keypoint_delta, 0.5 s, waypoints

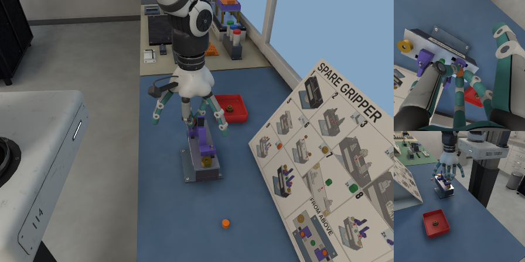R -12 418 549, 0 100 0, 26 0 96, 11, tips 0 -12 147, 88 -29 145, 9 11 147, -7 12 146, -90 -29 145. Camera 548, 0 64 77, 100 0 0

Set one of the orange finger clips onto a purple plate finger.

R500514500503500510498500489t500514492i500500500m492490493r507491494l499500500
